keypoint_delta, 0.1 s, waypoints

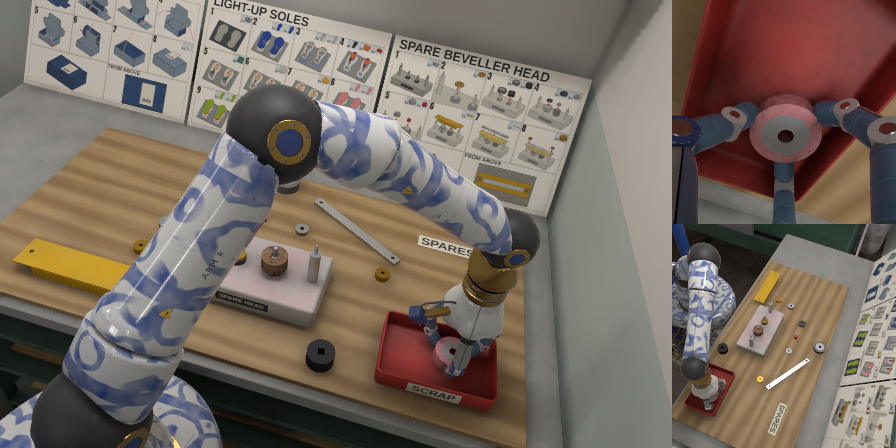R 272 681 470, 0 100 0, 27 0 96, 49, tips 0 -31 147, 29 17 146, -28 17 146. Base. Camera 721, 9 67 73, 99 -13 0

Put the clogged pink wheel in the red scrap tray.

R500504500503501514497500486t500520492i477486489m525486489 B500500500
